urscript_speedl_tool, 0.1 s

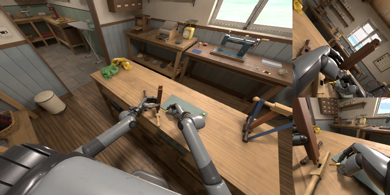R 161 594 403, -59 76 27, 25 -14 96, 2, tips 16 33 123, 25 59 124, 6 45 64, -14 43 57. L 73 494 404, 100 1 1, 1 -1 -100, 18, tips 17 -29 123, 25 -63 125, 6 -63 124, -14 -62 121. Camera 631, 0 74 67, 100 0 0

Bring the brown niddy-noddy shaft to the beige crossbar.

speedl(in_tool([-0.006, -0.001, 0.008, 0.00, 0.00, 0.00]), a=5) # right
rq_move(254) # right
set_thumb([0.000, 0.000, 0.000]) # right
set_index([0.000, 0.000, 0.000]) # right
set_middle([0.000, 0.000, 0.000]) # right
set_ring([0.000, 0.000, 0.000]) # right
speedl(in_tool([-0.003, -0.002, 0.010, 0.00, 0.00, 0.09]), a=5) # left
rq_move(246) # left
set_thumb([0.000, 0.000, 0.000]) # left
set_index([0.000, 0.000, 0.000]) # left
set_middle([0.000, 0.000, 0.000]) # left
set_ring([0.000, 0.000, 0.000]) # left
